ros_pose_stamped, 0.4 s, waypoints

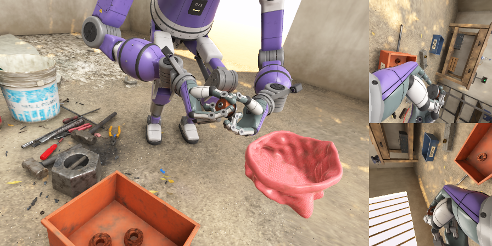R 538 -39 469, 66 68 32, 67 -34 -66, 0, tips 18 34 123, 18 52 122, 6 46 60, -11 43 56. L 523 -25 451, 12 -91 39, -66 22 72, 30, tips 15 -16 124, 15 -77 126, 6 -44 75, -10 -40 66. Camera 881 -257 652, -80 29 -52, 24 96 16
right_pose: {position: {x: 0.5385, y: -0.0390, z: 0.4686}, orientation: {x: -0.582, y: -0.009, z: -0.574, w: 0.576}}
right_gripper: {position: 0.0000}
right_thumb: {thumb_x: 0.0181, thumb_y: 0.0343, thumb_z: 0.1226}
right_index: {index_x: 0.0178, index_y: 0.0520, index_z: 0.1219}
right_middle: {middle_x: 0.0062, middle_y: 0.0460, middle_z: 0.0604}
right_ring: {ring_x: -0.0106, ring_y: 0.0433, ring_z: 0.0558}
left_pose: {position: {x: 0.5231, y: -0.0251, z: 0.4508}, orientation: {x: 0.531, y: -0.151, z: 0.327, w: 0.767}}
left_gripper: {position: 0.0297}
left_thumb: {thumb_x: 0.0146, thumb_y: -0.0158, thumb_z: 0.1238}
left_index: {index_x: 0.0150, index_y: -0.0771, index_z: 0.1256}
left_middle: {middle_x: 0.0064, middle_y: -0.0438, middle_z: 0.0747}
left_ring: {ring_x: -0.0097, ring_y: -0.0403, ring_z: 0.0663}

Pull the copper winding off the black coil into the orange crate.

right_pose: {position: {x: 0.5388, y: -0.0391, z: 0.4685}, orientation: {x: -0.582, y: -0.012, z: -0.575, w: 0.575}}
right_thumb: {thumb_x: 0.0183, thumb_y: 0.0652, thumb_z: 0.1086}
right_index: {index_x: 0.0215, index_y: 0.0292, index_z: 0.1091}
right_middle: {middle_x: 0.0063, middle_y: 0.0451, middle_z: 0.0628}
left_pose: {position: {x: 0.5232, y: -0.0299, z: 0.4527}, orientation: {x: 0.530, y: -0.151, z: 0.327, w: 0.767}}
left_gripper: {position: 0.0261}
left_thumb: {thumb_x: 0.0146, thumb_y: -0.0188, thumb_z: 0.1248}
left_index: {index_x: 0.0150, index_y: -0.0731, index_z: 0.1256}
left_ring: {ring_x: -0.0097, ring_y: -0.0404, ring_z: 0.0665}
